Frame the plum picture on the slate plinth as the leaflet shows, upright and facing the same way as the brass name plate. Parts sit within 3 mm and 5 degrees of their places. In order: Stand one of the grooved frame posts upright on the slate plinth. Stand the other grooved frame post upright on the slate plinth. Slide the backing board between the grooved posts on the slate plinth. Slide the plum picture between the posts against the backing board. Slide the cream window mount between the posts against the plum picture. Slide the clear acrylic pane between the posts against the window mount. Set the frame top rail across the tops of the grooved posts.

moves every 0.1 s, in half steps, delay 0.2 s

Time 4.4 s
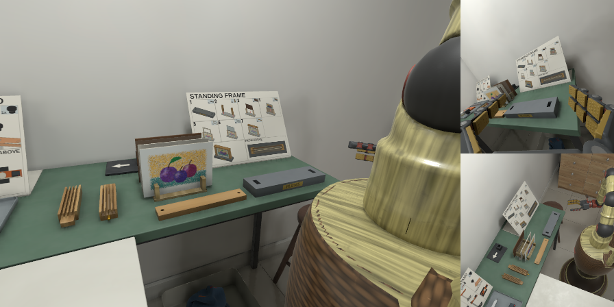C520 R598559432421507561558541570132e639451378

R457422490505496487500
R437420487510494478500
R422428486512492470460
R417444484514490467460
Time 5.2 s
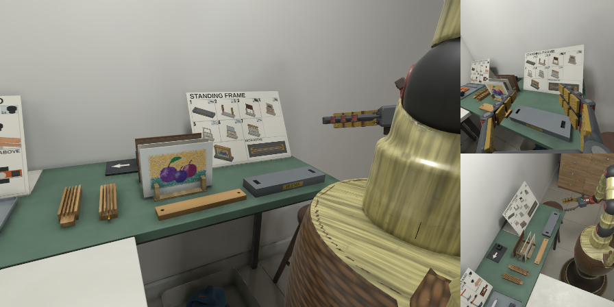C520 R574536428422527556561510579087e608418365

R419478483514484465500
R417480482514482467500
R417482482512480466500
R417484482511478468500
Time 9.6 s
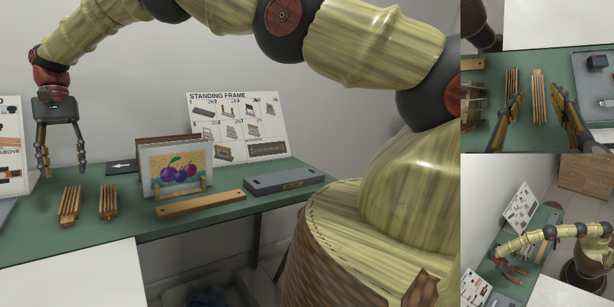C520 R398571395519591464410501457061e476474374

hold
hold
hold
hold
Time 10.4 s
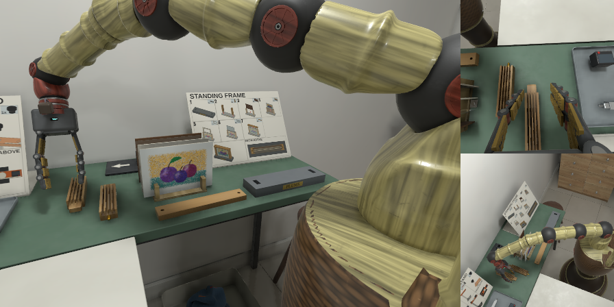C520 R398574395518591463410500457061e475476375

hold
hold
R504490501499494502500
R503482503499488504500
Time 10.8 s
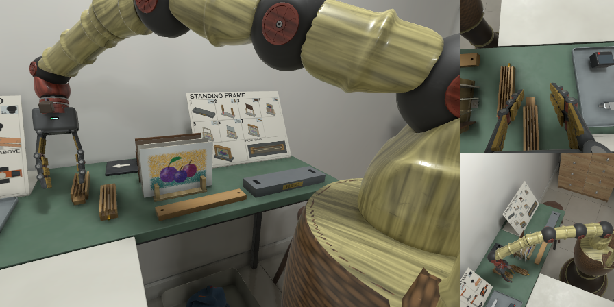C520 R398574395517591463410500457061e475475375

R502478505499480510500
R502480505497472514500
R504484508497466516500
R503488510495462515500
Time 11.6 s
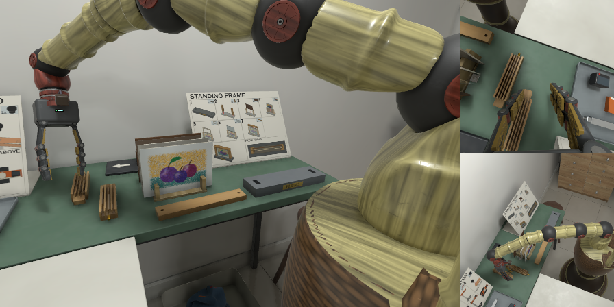C520 R397569398516593466435484426061e476473375

R501492511497462516500
R502494511495462515500
R502494511495462515500
R502494511497462514500
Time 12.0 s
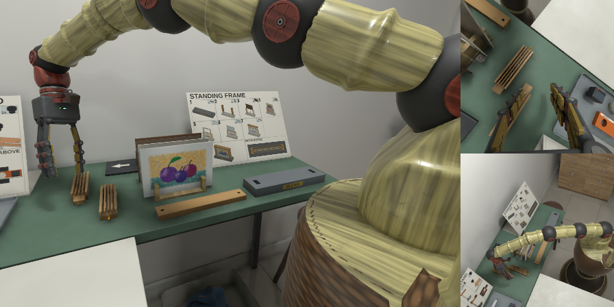C520 R397568400516593467459476412061e476474376

R501494511497462514500
R501494511497460514500
R502496511497460514500
R502494513497462514500
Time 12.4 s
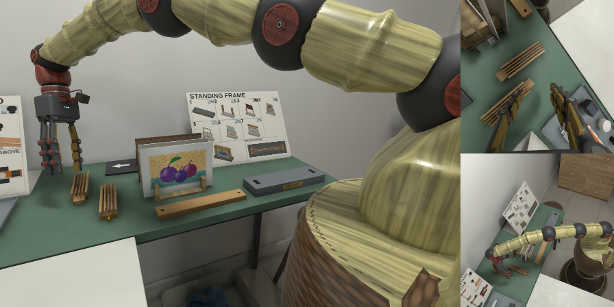C520 R396568403515594469483471406061e476475376

R502496511497462514500
R502496511497462514500
R502496511497462514500
R502496511497462514500
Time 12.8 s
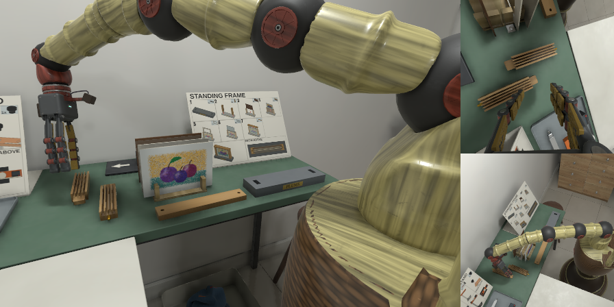C520 R395568406515595471516469406061e476476377

R501498511497460514500
R502498511498460512500
R502498511498460512500
R502496511498462512500
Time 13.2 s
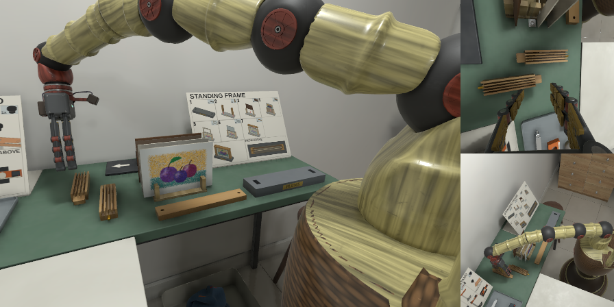C520 R395568408514595473544469416061e476478378

R502496511497462514500
R502498511498462512500
R502498511498460512500
R501500509498460512500
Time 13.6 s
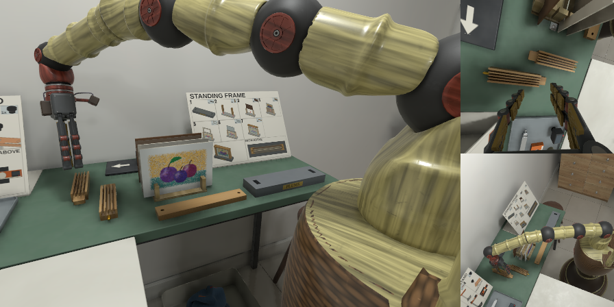C520 R394568411513596474565472430061e476479378

R501498509498460512500
R503498510498460512500
R505498510498462512500
R505500510498462512500
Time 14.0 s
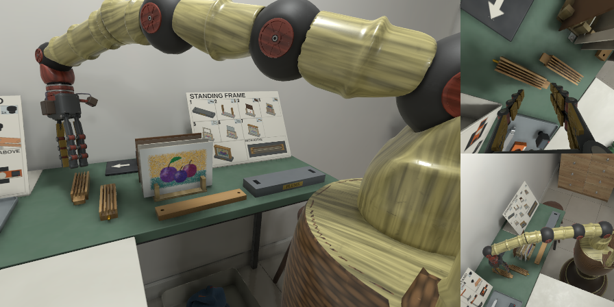C520 R393569414512596476586478455061e476482379

R503500510499460510500
R503502510499460510500
R503502510499460510500
R505500510498460512500
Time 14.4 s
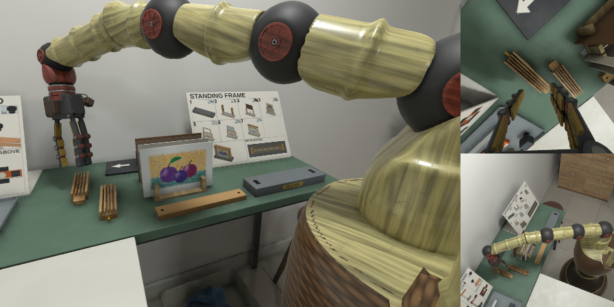C520 R393570416512597478596483478061e476484380

R506502506499460510500
R506502506499460510500
R504502506499460510500
R506504506499462510500
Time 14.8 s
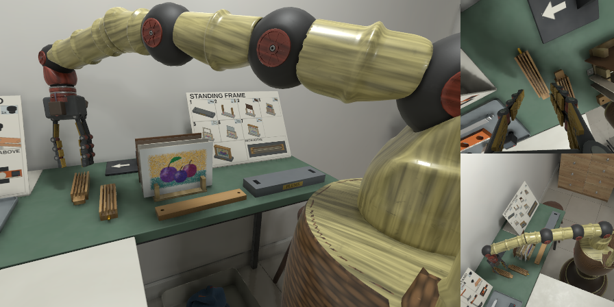C520 R392571418511597479599490506061e476487381

R508508507499464510500
R509508505499466508500
R508510503500472506500
R508512501501482504500
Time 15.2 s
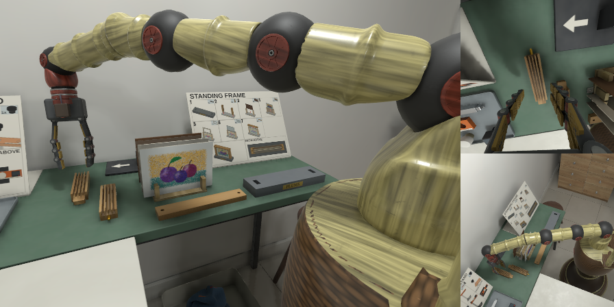C520 R391573421510598481593497535061e475491381

hold
R511500498499498502500
hold
hold
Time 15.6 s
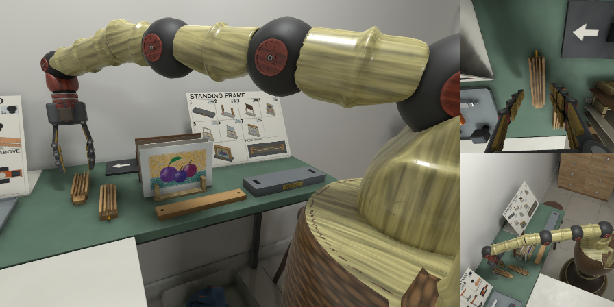C520 R391575421510598482590499543061e475493381

hold
R513508492
R517518489
R517526487
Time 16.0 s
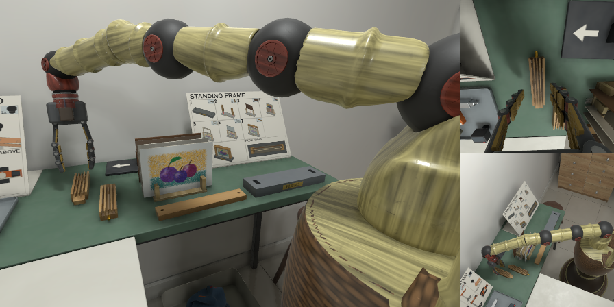C520 R391576421510598481590499543061e475493382

R511528491
R508538494
R508542496
R508534496
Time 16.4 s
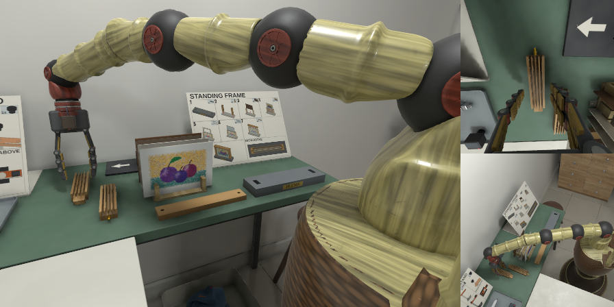C520 R392581420509598481590499543061e476490381

R507522498
hold
R510500497
hold
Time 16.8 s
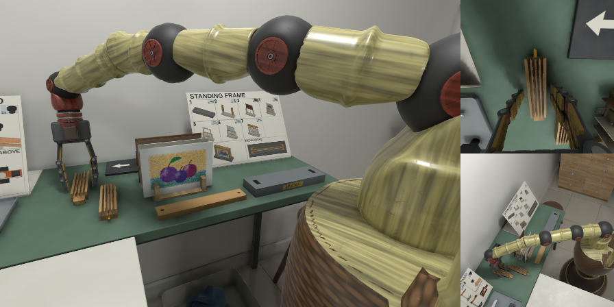C520 R392589420510598481590499543061e475496381

R508496496500500500467
R508496496
hold
hold
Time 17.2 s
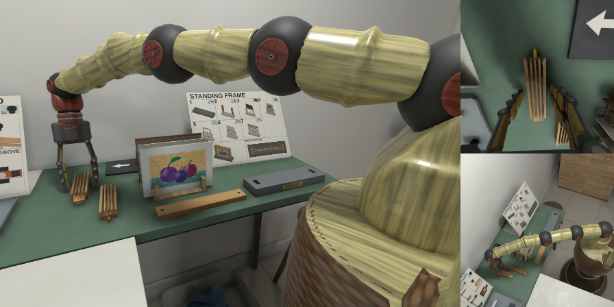C520 R392589420510598481590499543061e475496381

hold
hold
hold
hold
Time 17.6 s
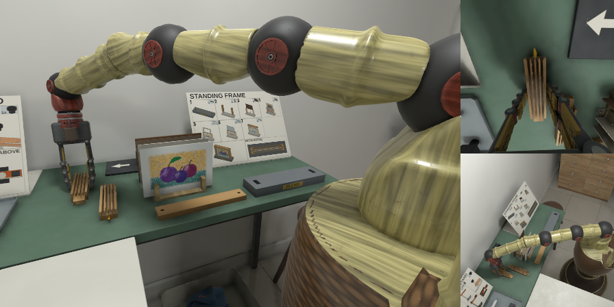C520 R392589420510598481590499543039e475496381

hold
hold
hold
hold
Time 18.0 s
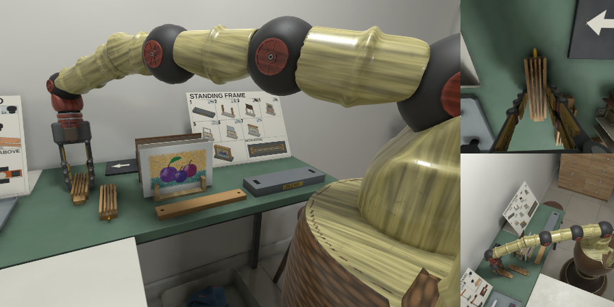C520 R392589420510598481590499543039e475496381

hold
hold
R510496495
hold
R510496495
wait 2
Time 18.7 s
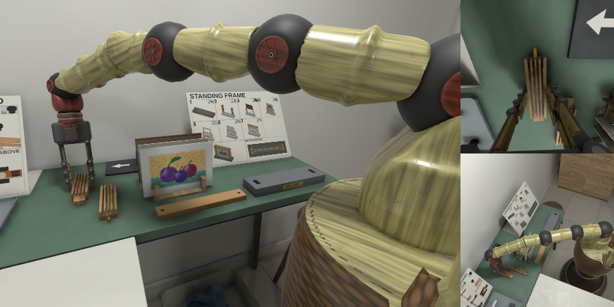C520 R393589420510598481590499543039e475495381

hold
R508480496
R508460496
R509428499502500501500
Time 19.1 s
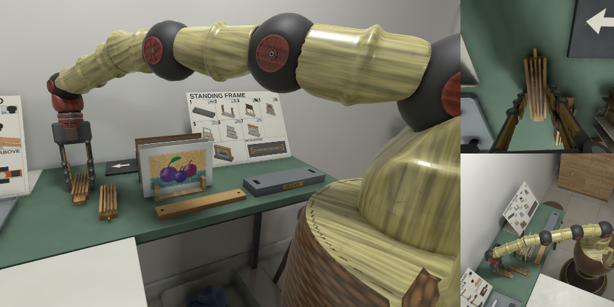C520 R393588420510598481590499543039e475494381

R515406499503502499500
R527392501504506493500
R541392503506510487500
R559398507508516484500
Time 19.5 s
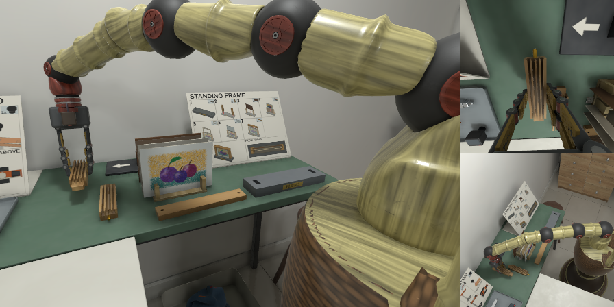C520 R395572420511598483591497541039e477480380

R573406510512520479500
R587416511515522475500
R595424511517524474500
R600434515519524475500
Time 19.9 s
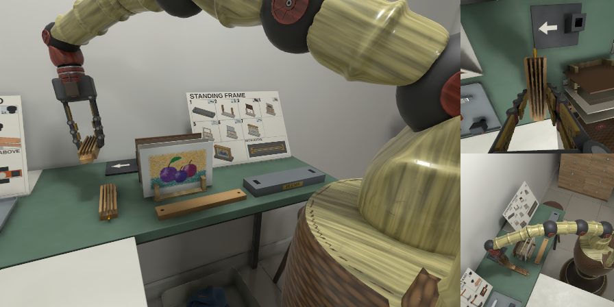C520 R408554422521597489594483529039e483462377

R604442517519524475500
R608450518521524475500
R611454517522524478500
R612458517522524478500
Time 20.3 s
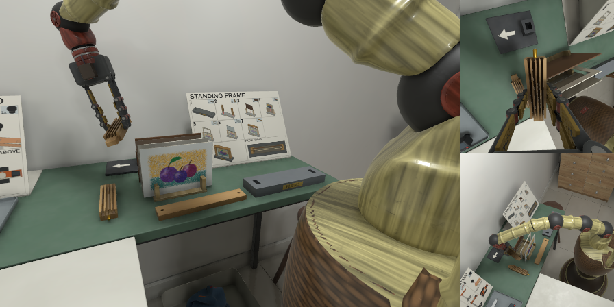C520 R428542425535594497593465509039e491446374

R612464517522522478500
R614470520524522479500
R614474518526522479500
R616476519528522480500
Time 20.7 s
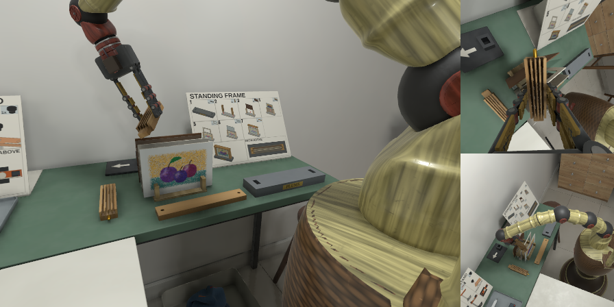C520 R450535428548588505587453488039e500434372

R616478519528522480500
R616480519528520480500
R616484519530520481500
R616488519531518483500
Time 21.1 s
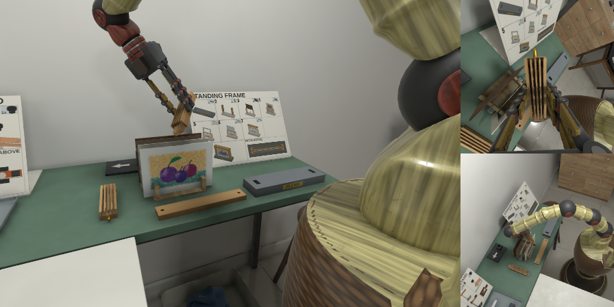C520 R473531432560579513578447466039e509425369

R616490519531518483500
R618492519531518483500
R616494519533516484500
R618498519534516486500
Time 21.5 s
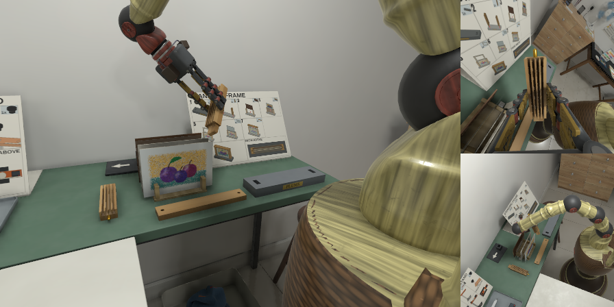C520 R494529435569570521568448448039e515421368

R616502519534514486500
R616504519534514486500
R616508519534512486500
R616512520536510487500
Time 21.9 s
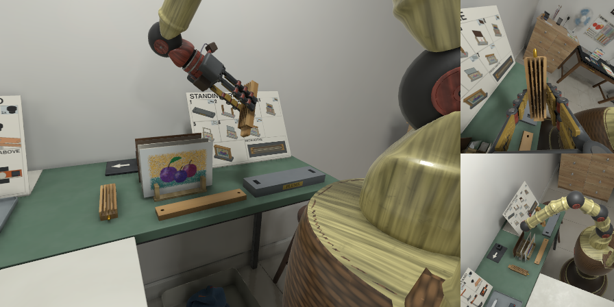C520 R517530439577557528557456431039e521418368

R614514520538510488500
R614520518537508490500
R612524517537508490500
R611532517537506490500
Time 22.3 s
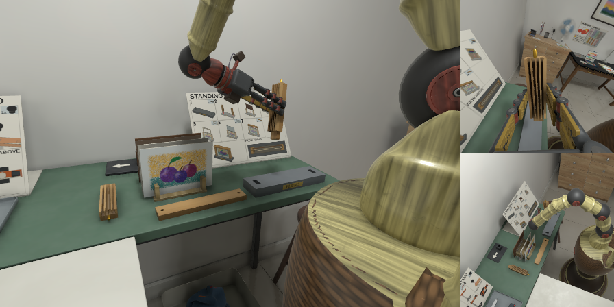C520 R540532443584543534549471418039e526419371

R607542515537506490500
R600554515532504492500
R590566514528502493500
R568576511518500496500
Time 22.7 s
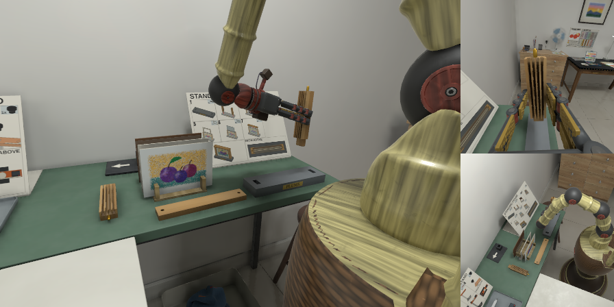C520 R561540446587528540544490411039e530425379

R547582505511500498500
R523568501506500500500
R509550499
R501524498
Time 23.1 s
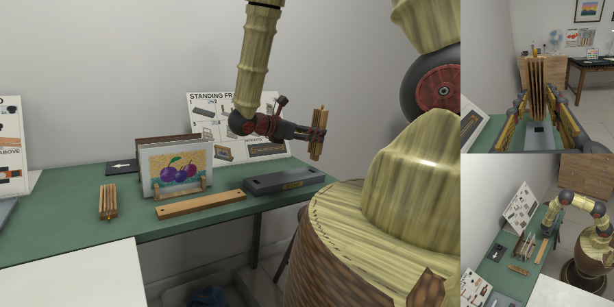C520 R574557448589520542543500410039e529442394

R501508496500498500500
hold
R501496498
hold
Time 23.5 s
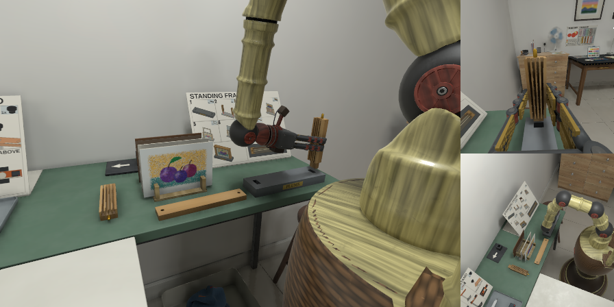C520 R575560448588520542543500410039e528445395

hold
hold
R496498499
R494498500
hold
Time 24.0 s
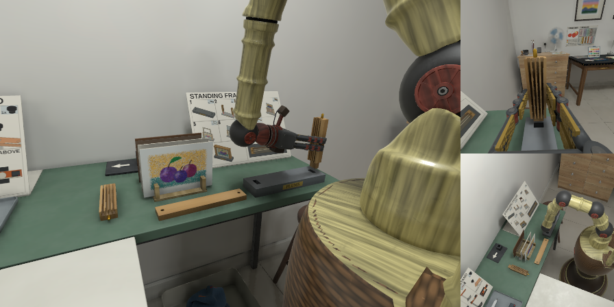C520 R574560448588520542543500410039e528445395

hold
hold
R500504494
R497512490
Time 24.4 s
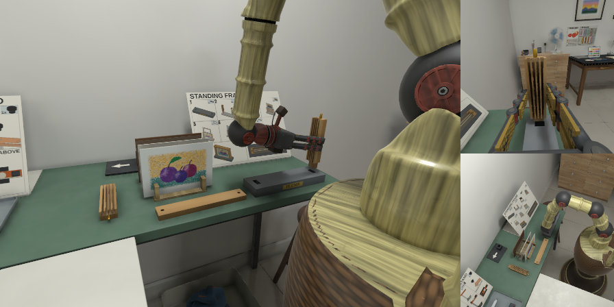C520 R573560449588520543543500410039e528445395

R496514492
R499510496
R503508499
R503508499
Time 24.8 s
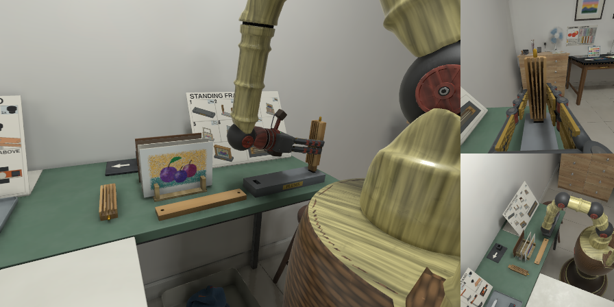C520 R573563448588520542543500410039e526447396

R501512498
R501516498
R501518498
R501516498
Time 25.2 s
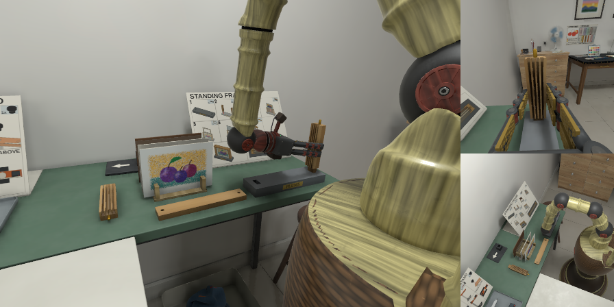C520 R573565448588520542543500410039e526449397

R501514498
R501512498
hold
hold
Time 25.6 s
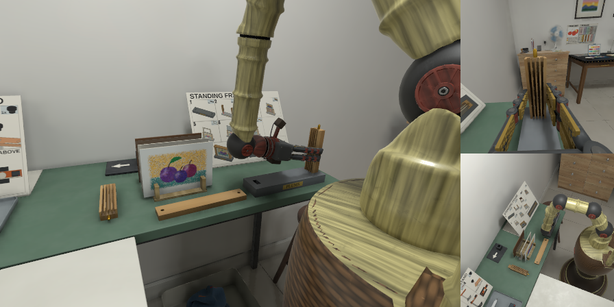C520 R573569448588520542543500410039e525453399

hold
R503500499500500500517
hold
hold
hold
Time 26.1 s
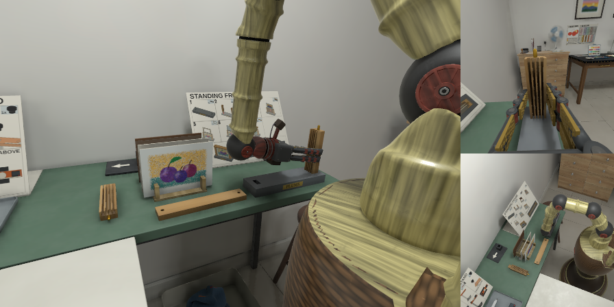C520 R573570448588519543543500410039e524454399

hold
hold
hold
hold
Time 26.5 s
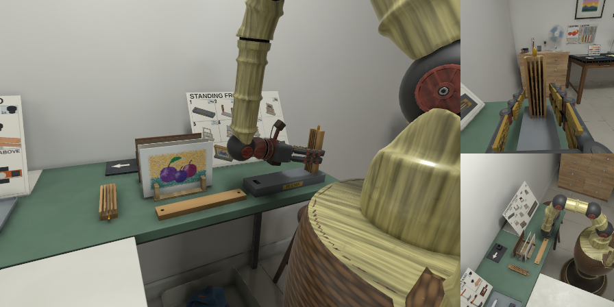C520 R573570448588520543543500410056e524454399

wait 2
R486488491
R472478484500500500506
R448462474
R432452464497500501500
R417444459494496504500
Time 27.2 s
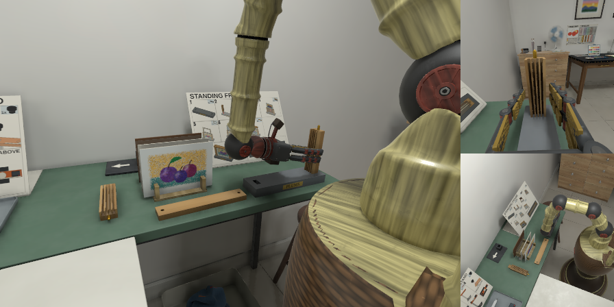C520 R570568447588520543544500410056e523452397

R409442456492490506500
R405444457487482508500
R403448456480478510500
R402450458477474511500
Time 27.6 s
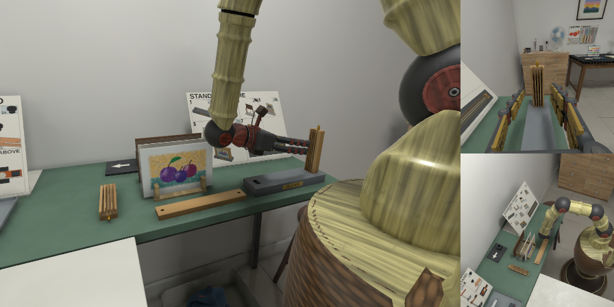C520 R552557438585524546548497412062e515439380

R400452458477474511500
R398456459479472512500
R397458461479472512500
R397462461480470510500
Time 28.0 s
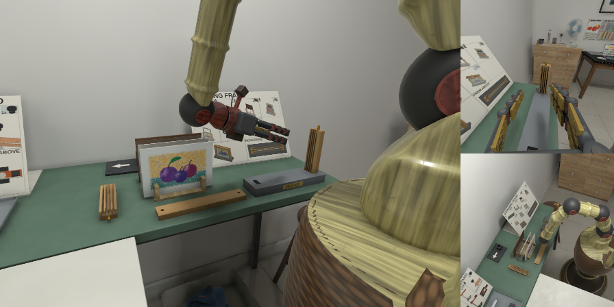C520 R531547429574538556564489424062e517424363

R395464460480470510500
R394466457482468509500
R394468457482468509500
R394474457484466509500
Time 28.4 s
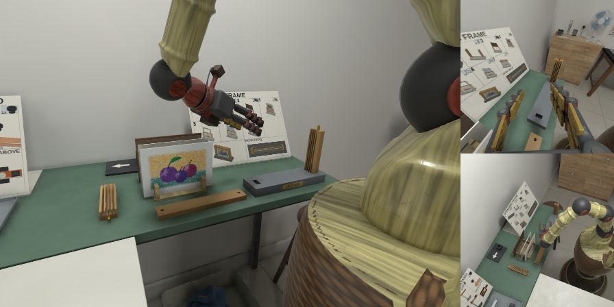C520 R510540421558550564579485441062e520416350

R392476459484466509500
R392480459484466509500
R390484458486466510500
R389490460489464509500
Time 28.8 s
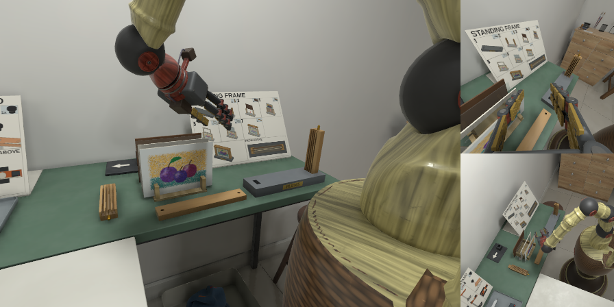C520 R488536412539560570591484462062e522411342

R388496457489464509500
R390506458489464509500
R390512458490464509500
R393524459493462508500
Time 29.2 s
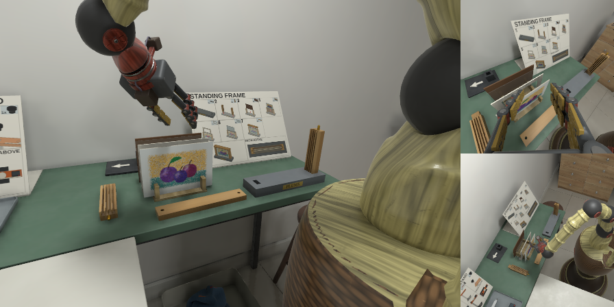C520 R468535405522567571598486483062e522411338

R395536460493462508500
R403552463495462509500
R412566468494462511500
R427584473497462509500
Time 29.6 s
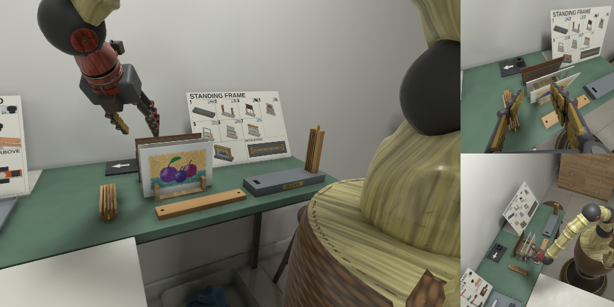C520 R443541396498571570599491511062e514415335

R442594478497464509500
R463602483497472508500
R478596490497480508500
R491578495501488504500
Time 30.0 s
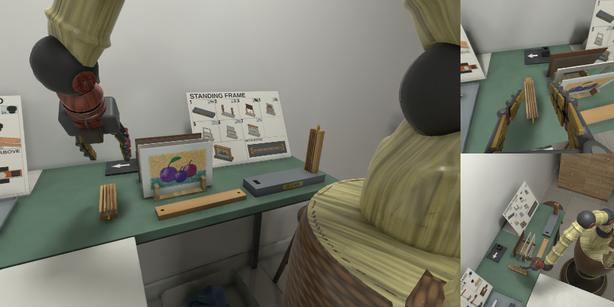C520 R429559390478572566594497535062e504425336

R499554497
R501526498
hold
hold
